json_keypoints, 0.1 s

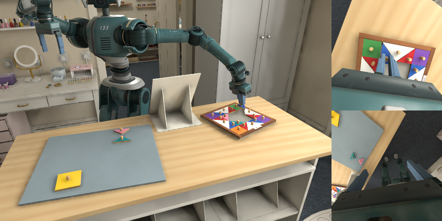R 416 18 405, 0 0 -100, 0 -100 0, 110. L -128 760 72, -26 15 -95, 48 88 1, 10. Base. Camera 1074 1006 613, -76 -47 -45, -51 86 -4
{"right": {"points": [416.1, 17.6, 524.8, 416.1, 82.6, 404.8, 416.1, -47.4, 404.8]}, "left": {"points": [-96.5, 742.8, 186.9, -120.4, 773.8, 72.4, -134.9, 747.0, 72.3]}, "base": [0.0, 0.0, 0.000]}

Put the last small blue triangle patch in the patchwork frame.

{"right": {"points": [416.0, 17.7, 524.5, 416.0, 82.7, 404.5, 416.0, -47.3, 404.5]}, "left": {"points": [-96.3, 742.3, 182.4, -122.7, 768.7, 67.9, -132.2, 751.1, 67.8]}, "base": [-0.2, -0.1, 0.000]}
